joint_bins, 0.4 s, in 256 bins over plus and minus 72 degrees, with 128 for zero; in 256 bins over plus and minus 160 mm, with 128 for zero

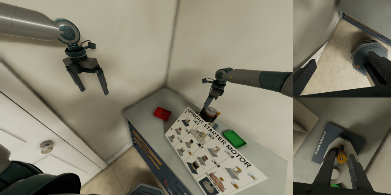R joints 99 35 -119 73 -75 70 144, 724 -311 1066, 0 0 -100, 94 -35 0, 33. L joints -23 128 27 120 120 -73 42, 469 371 1290, 0 0 -100, 0 -100 0, 128. Torso joints 878. Base. Camera 138 18 1609, 72 16 -68, 21 -98 0

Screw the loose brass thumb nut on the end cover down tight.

125 130 135 129 123 131 45 65 128 128 128 128 128 128 128 255 128 128 128 128
